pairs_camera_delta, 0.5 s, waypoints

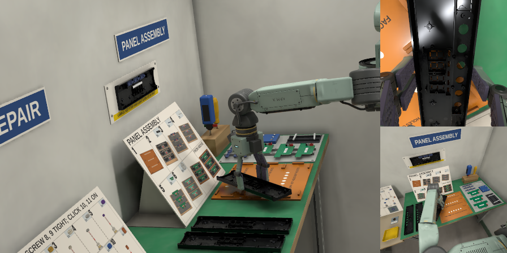R 186 163 1738, 13 96 26, -82 25 -51, 73. Base. Camera 694, -13 -96 -27

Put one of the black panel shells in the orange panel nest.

position x=-15 y=-18 z=+93 rotation rx=+4.4 ry=+32.3 rz=+9.0 grip=-6 | base forward=+0 left=+0 turn_left=+0.0
